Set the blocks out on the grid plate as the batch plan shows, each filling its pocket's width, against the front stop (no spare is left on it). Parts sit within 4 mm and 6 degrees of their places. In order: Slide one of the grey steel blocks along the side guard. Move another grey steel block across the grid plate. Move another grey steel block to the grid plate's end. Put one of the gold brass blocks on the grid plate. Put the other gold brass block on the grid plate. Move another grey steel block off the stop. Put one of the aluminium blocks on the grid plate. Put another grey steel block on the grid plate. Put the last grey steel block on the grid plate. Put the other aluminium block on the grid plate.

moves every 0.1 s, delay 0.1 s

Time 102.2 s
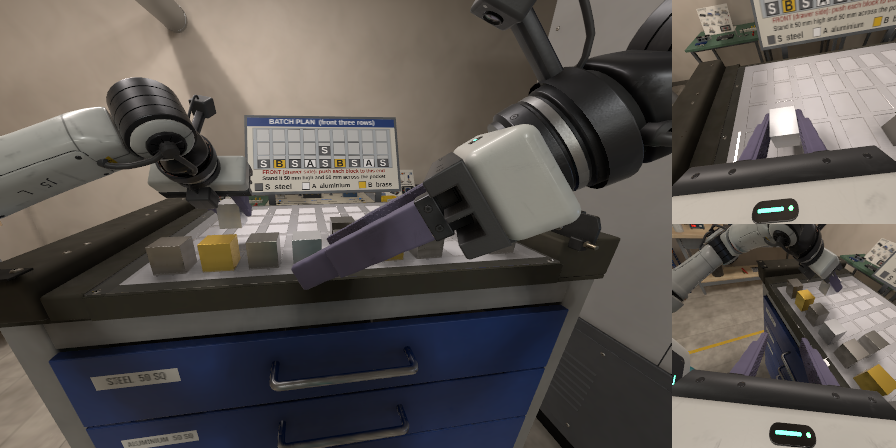C519 R496531299425557533540500592060e604541280 L447535364489559580599500513042e394528277 E502519

L500487500
L500493500
hold
hold
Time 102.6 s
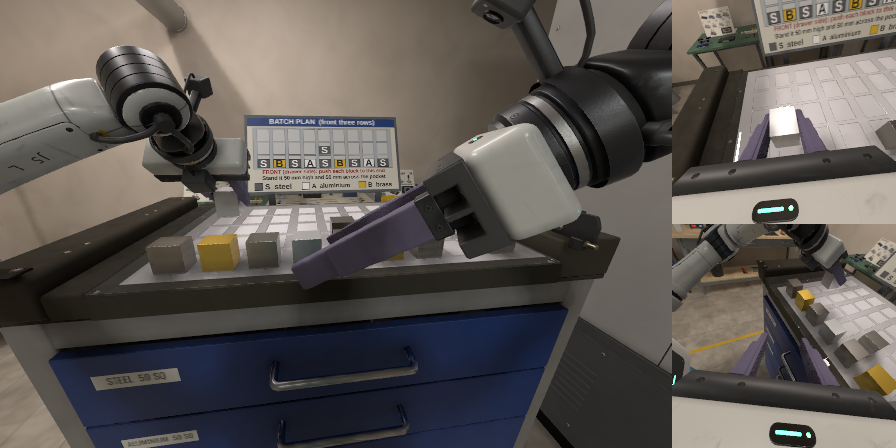C519 R496531299425557533540500592060e604541280 L447531364489559580599500513042e395524277 E502519

B500500495
B500500481
L502499500 B500500464
L503499500 B500500453
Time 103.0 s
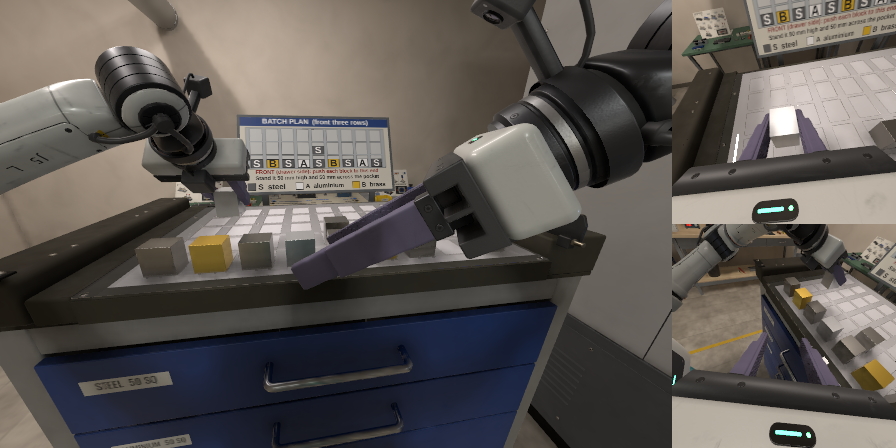C519 R496531298425557533540500592060e603541282 L447531364489558580599500513042e394524275 E502519

R502499500 B500500453
B500500465
R499500499 B500500484
L497499499
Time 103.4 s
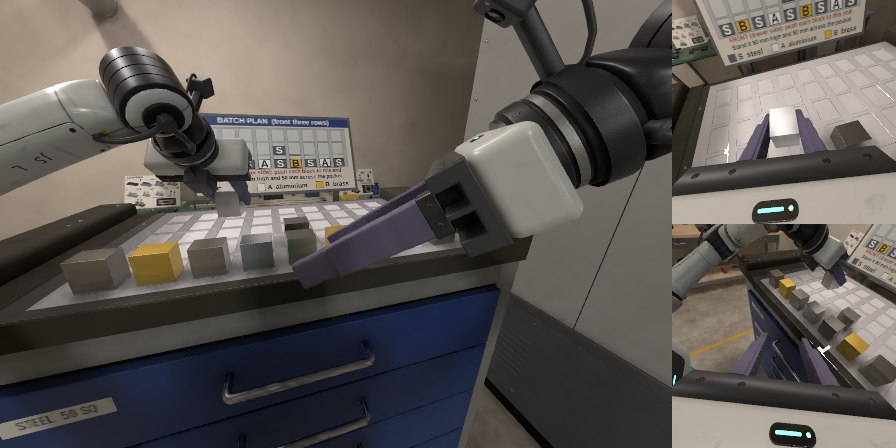C519 R496530299425557533540500592060e603541281 L447531364489558580599501513042e395524276 E502519

hold
hold
hold
L512499500500505500500
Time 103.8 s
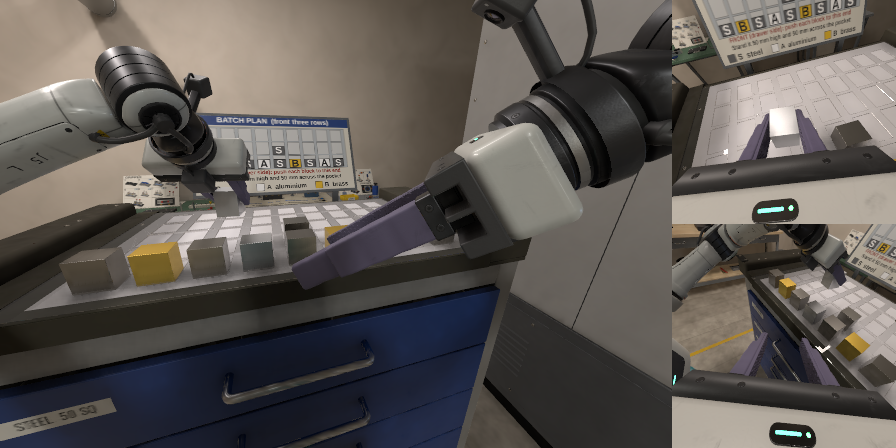C519 R496531298425557533540500592060e604541280 L446531364489558580599500513042e395524277 E502519

L524499500500510500500
L534500500499513501500
L541500500499516501500
L543499500499518500500
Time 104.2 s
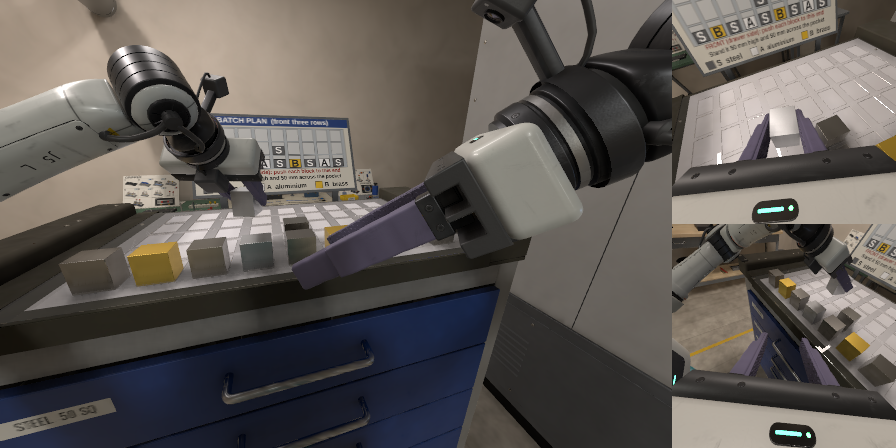C519 R496531298425557533540500592060e604541280 L458531365501559581600501497042e397524278 E502519

L543499499499518500500
L543499499500518500500
L544500499500518500500
L543500499499518500500
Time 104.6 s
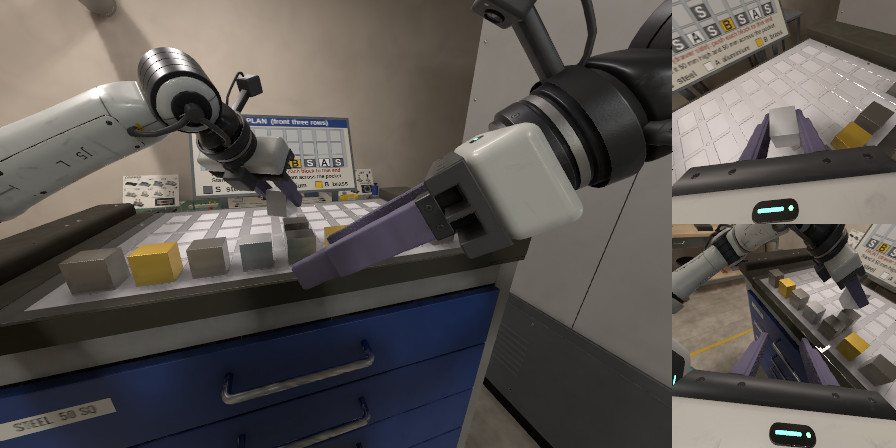C519 R496531298425557533540500592060e604541280 L475531365521560577596501473042e402526282 E502519

L543500498499518501500
L543499498500518501500
L542499498500518500500
L542499498499518500500
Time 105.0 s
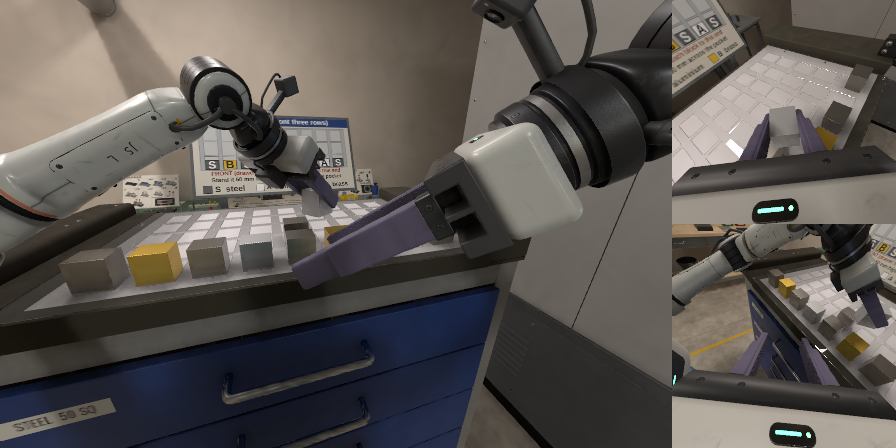C519 R496531298425557533540500592060e604541280 L497531364543562566583502445042e410527287 E502519

L542499497499518500500
L542500497500518500500
L542500497500518500500
L541499497500517500500
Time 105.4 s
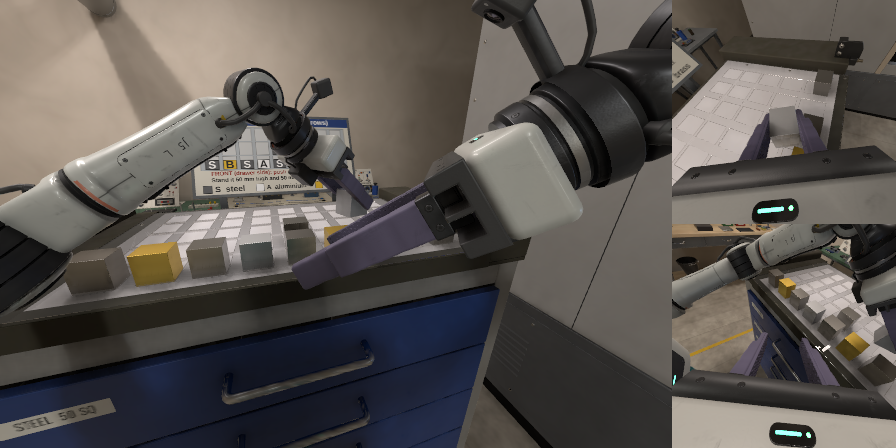C519 R496531298425557533540500592060e604541280 L513531363557563553567501426042e422528291 E502519

L541499497500517501500
L540501497499517501500
L538504497499517500500
L533512498500514500500
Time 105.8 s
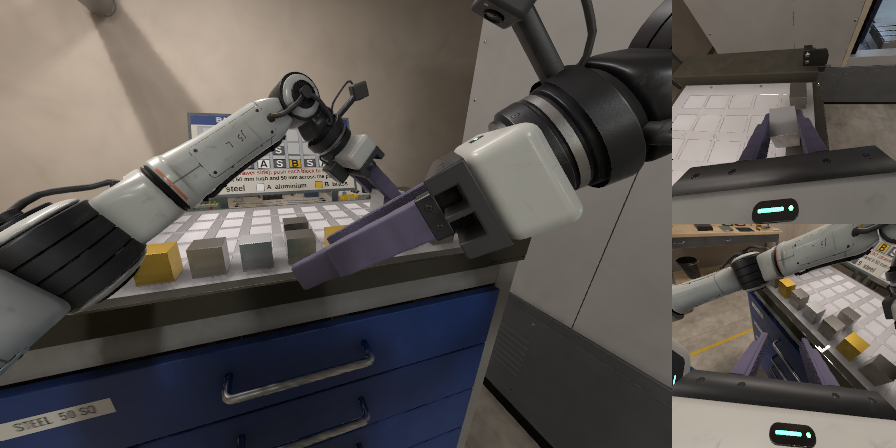C519 R496531298425557533540500592060e604541280 L534532362570565531542500409042e440527294 E502519

L525521498501511500500
L513526499501506500500
L503527500
L499521500
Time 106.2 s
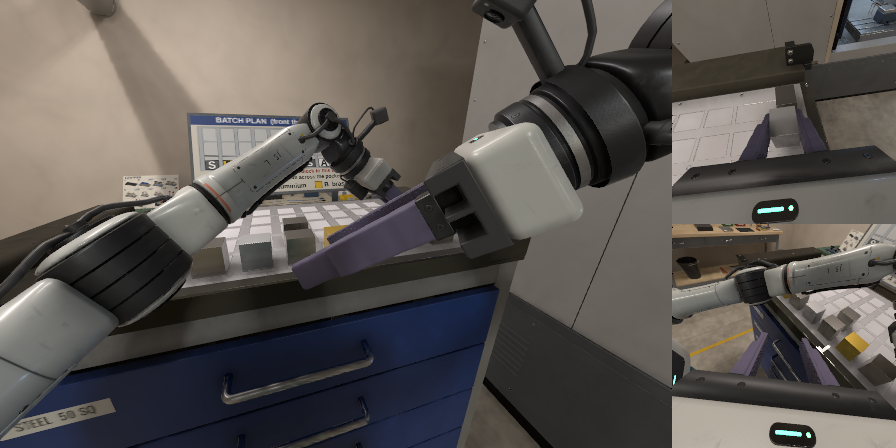C519 R496531298425557533540500592060e604541280 L543542361573564522529500404042e451530294 E502519

L499513499
L501506498
L501503498
L503501498
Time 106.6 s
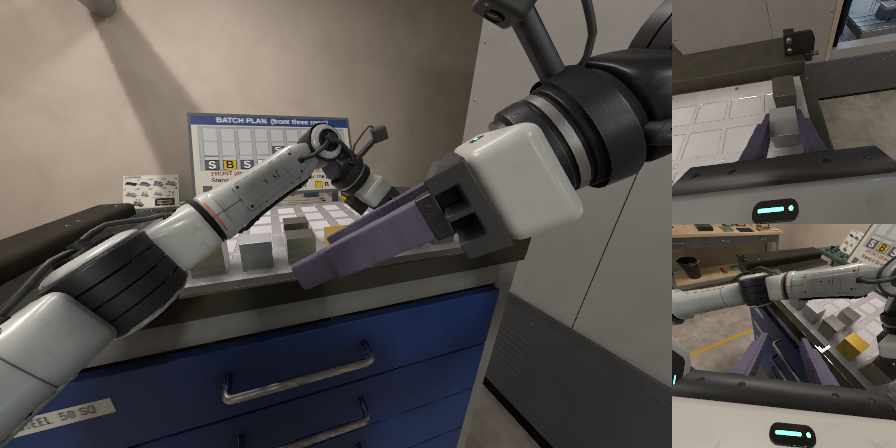C519 R496530298425557533540500592060e604541280 L543547361573564522529500404042e448535295 E502519

L505500496500500499500
L505500495501500496500
L501500496502500494500
L500500497501501495500
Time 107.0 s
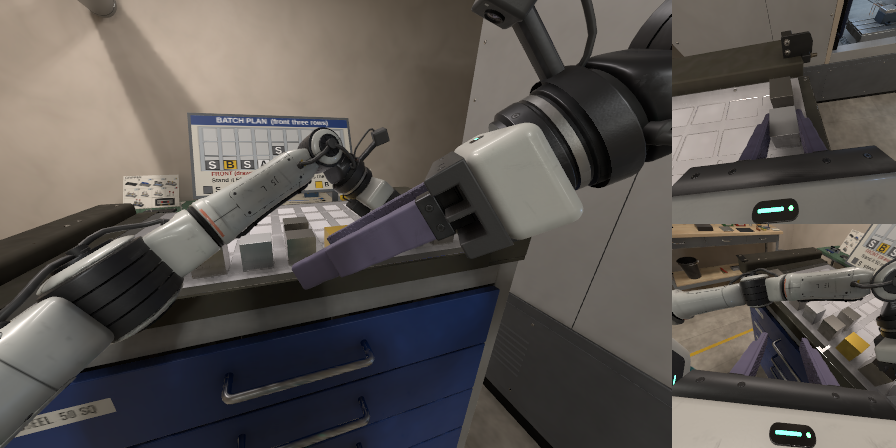C519 R496531298425557533540500592060e604541280 L544548360576561523529501404042e446537296 E502519

L499501498500501498500
hold
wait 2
L500501498499500500518
hold
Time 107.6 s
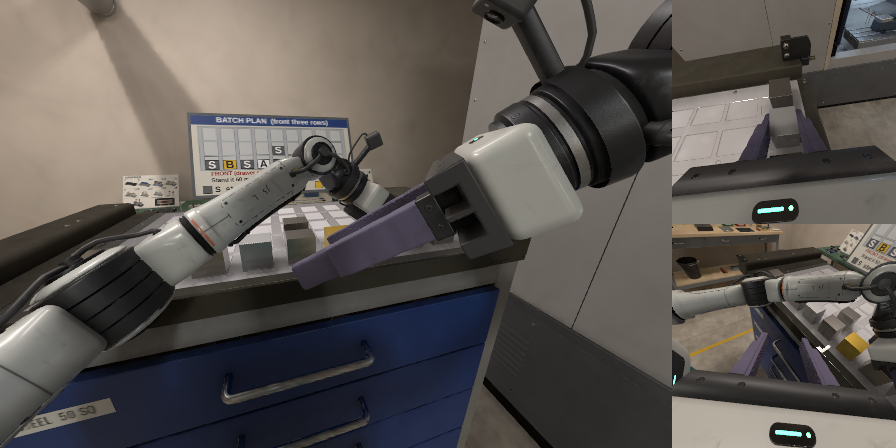C519 R496531298425557533540500592060e604541280 L544548359578558523528500404042e442540296 E502519

hold
hold
hold
hold
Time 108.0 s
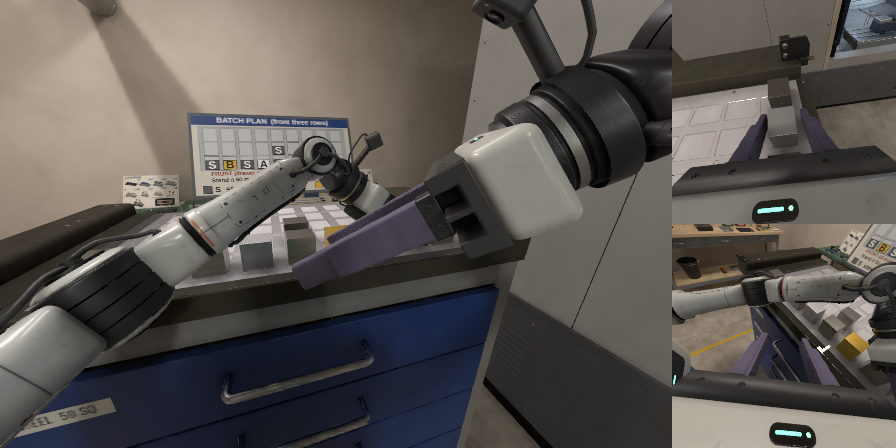C519 R496531298425557533540500592060e604541281 L544548359578558523528500404060e442541297 E502519

L499494500500500500504
L497484497
L495472495500500500508
L493462494
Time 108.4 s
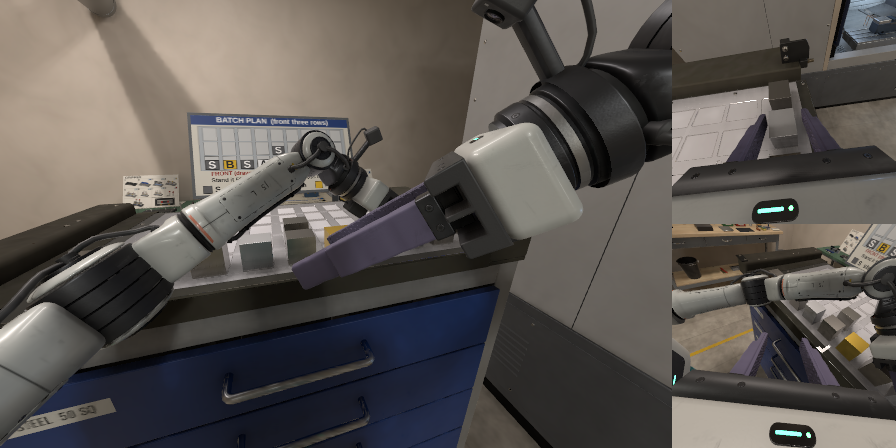C519 R496531298425557533540500592060e604541280 L544546359578558523528500404064e442539296 E502519

L493458491500500501507
L491458489
L489467487
L487481486
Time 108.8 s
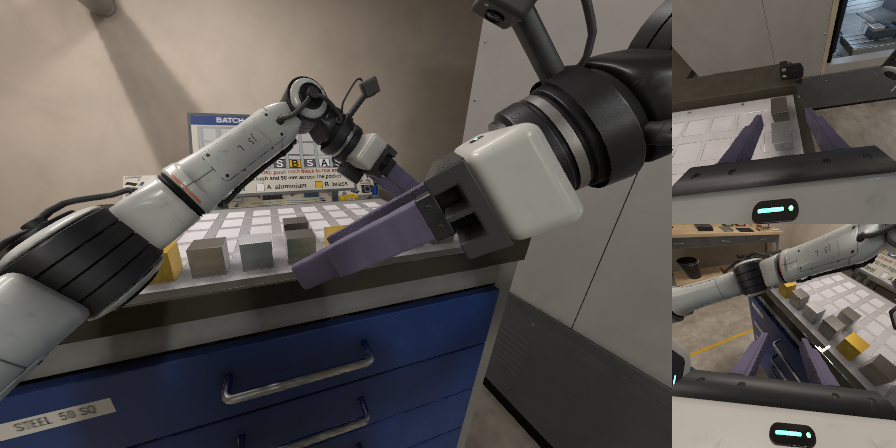C519 R496531298425557533540500592060e604541280 L540527355578559523528500404079e443528294 E502519

L489492489
L495498495
L500500499
hold
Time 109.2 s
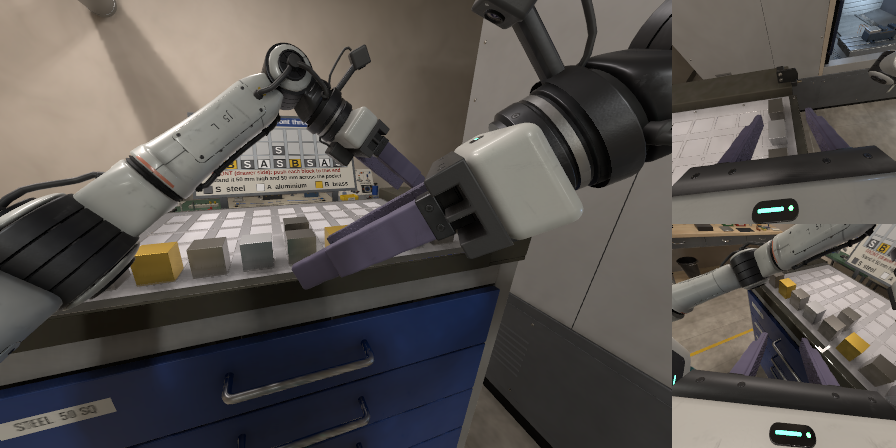C519 R496530298425557533540500592060e604541280 L536522350578559523529500404079e439526293 E502519

hold
hold
hold
hold
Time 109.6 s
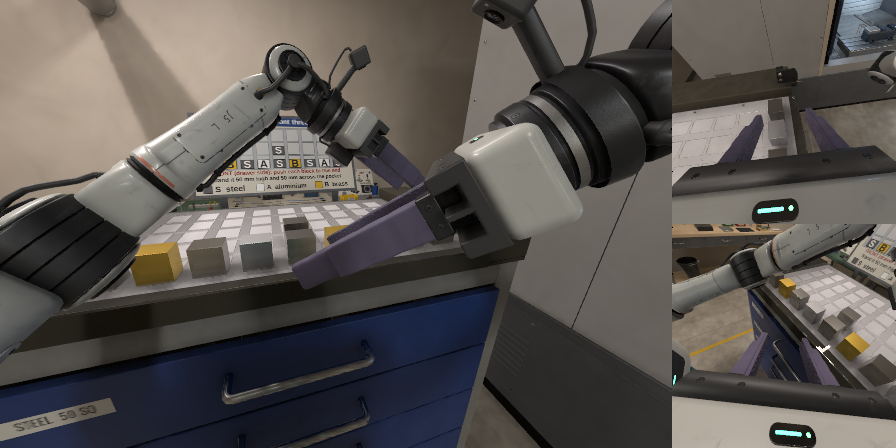C519 R496531298425557533540500592060e604541280 L536522350578559523528500404079e439526293 E502519

hold
hold
hold
hold
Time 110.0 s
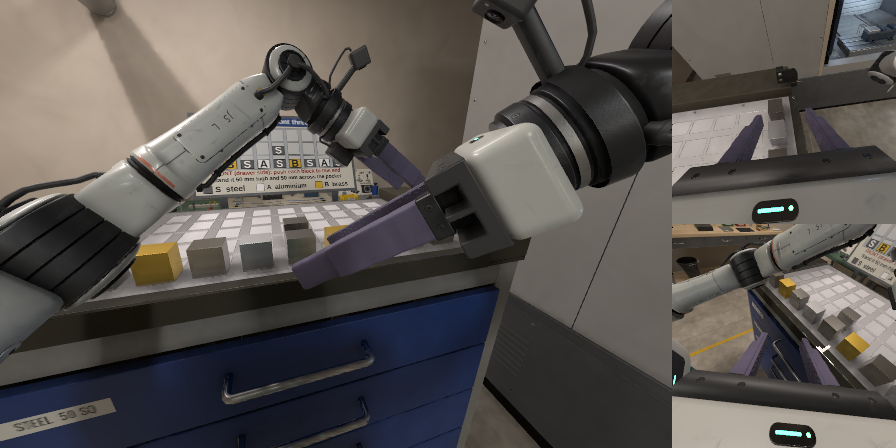C519 R496531298425557533540500592060e604541280 L536522350578559523528500404079e439526293 E502519

done
